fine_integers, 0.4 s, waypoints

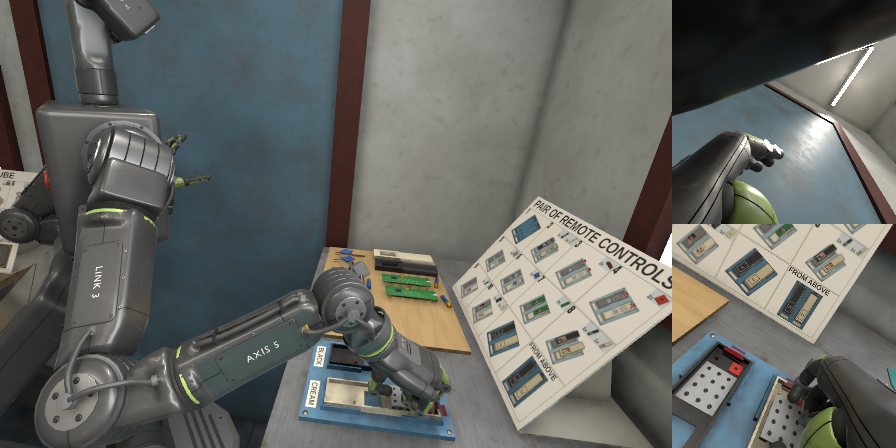R 328 -569 19, 11 11 -99, 76 -65 2, 24, tips 16 20 106, 16 74 108, 6 43 68, -10 41 61, -21 40 55. L 218 147 264, 84 -24 49, 44 -24 -86, 96, tips 15 12 123, 21 -106 124, 4 -106 125, -13 -107 122, -28 -104 102. Base. Camera -17 -821 435, 56 76 -33, 81 -58 8
32839,-56860,1923,-27975,-13013,-2311,2423,1628,1957,10635,1635,7412,10759,650,4348,6816,-985,4078,6065,-2129,4009,5481,21754,14731,26380,-7928,9346,-17472,9600,1505,1202,12307,2111,-10571,12422,396,-10625,12528,-1254,-10687,12156,-2815,-10440,10221,0,0,0

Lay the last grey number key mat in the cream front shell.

32843,-56835,1265,-27971,-13057,-2372,2165,1640,2088,10630,1636,7090,10677,648,4348,6807,-996,4099,6054,-2088,4006,5465,21740,14722,26384,-8105,9406,-17444,9600,1501,1195,12310,2112,-10564,12424,395,-10617,12530,-1257,-10692,12154,-2817,-10435,10223,-36,51,3
